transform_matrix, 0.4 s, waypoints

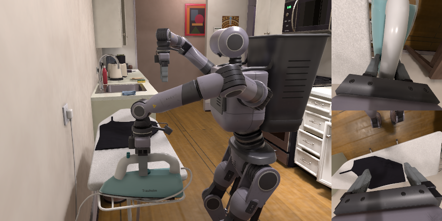R 399 -62 1197, 0 0 -100, 0 100 0, 94. L 510 420 951, 2 4 -100, 0 100 4, 40. Camera 497 1227 1364, -8 -97 -25, -100 8 -1
right matrix: -1.000 0.001 0.000 0.399 0.001 1.000 0.002 -0.062 0.000 0.002 -1.000 1.197; gripper: 0.094
left matrix: -1.000 -0.002 0.016 0.510 -0.002 0.999 0.044 0.420 -0.016 0.044 -0.999 0.951; gripper: 0.040

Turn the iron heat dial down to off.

right matrix: -1.000 0.001 0.001 0.399 0.001 1.000 0.002 -0.062 -0.001 0.002 -1.000 1.198
left matrix: -0.960 -0.279 0.011 0.509 -0.278 0.959 0.055 0.421 -0.025 0.050 -0.998 0.950; gripper: 0.051
